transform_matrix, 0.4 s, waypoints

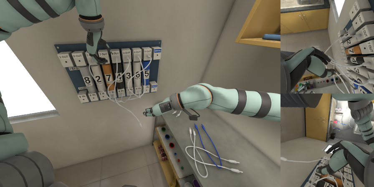R 389 92 1200, 50 55 -67, -74 67 0, 34, tips 13 7 105, 13 71 106, 6 36 62. L 424 303 1415, 77 -6 -63, 55 -45 71, 25, tips 13 -20 105, 18 -58 105, 3 -58 105. Base. Head 20 34. Camera 90 32 1512, 76 28 -58, 34 -94 -1
right matrix: -0.451 -0.742 0.497 0.389 -0.501 0.671 0.547 0.092 -0.739 -0.002 -0.674 1.200; gripper: 0.034; thumb: 0.013 0.007 0.105; index: 0.013 0.071 0.106; middle: 0.006 0.036 0.062
left matrix: 0.323 0.549 0.771 0.424 0.893 -0.447 -0.055 0.303 0.314 0.706 -0.635 1.415; gripper: 0.025; thumb: 0.013 -0.020 0.105; index: 0.018 -0.058 0.105; middle: 0.003 -0.058 0.105
base: 0.000 0.000 0.000
head: 0.350 0.595

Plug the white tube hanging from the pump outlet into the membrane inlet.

right matrix: -0.455 -0.737 0.500 0.430 -0.497 0.676 0.544 -0.061 -0.739 -0.001 -0.674 1.209
left matrix: 0.323 0.549 0.771 0.424 0.893 -0.448 -0.055 0.301 0.315 0.706 -0.635 1.415; thumb: 0.013 -0.021 0.105
